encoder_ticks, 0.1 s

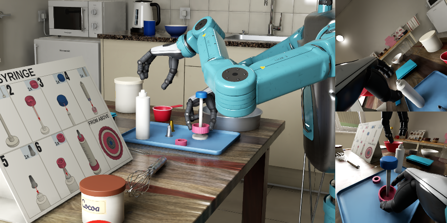R joints 68 33 -75 123 29 -59 93, 469 37 40, -9 60 -79, 99 17 1, 29, tips 15 16 124, 15 75 125, 6 45 63. L joints 83 36 -60 119 33 -79 56, 600 85 183, 34 -12 -93, -90 25 -37, 51, tips 15 -14 124, 21 -80 125, 4 -80 125. Torso joints 168. Base. Camera 332 1497 429, 16 -96 -23, -99 -16 1
2821,2421,1190,3452,2373,1371,3106,29,15,16,124,15,75,125,6,45,63,2992,2452,1370,3406,2423,1144,2684,51,15,-14,124,21,-80,125,4,-80,125,168,0,0,2048

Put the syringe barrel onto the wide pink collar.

2820,2421,1188,3450,2373,1372,3106,14,16,42,118,18,50,119,6,45,63,3002,2426,1376,3347,2410,1127,2700,52,15,-13,124,21,-80,125,4,-80,125,168,0,0,2048
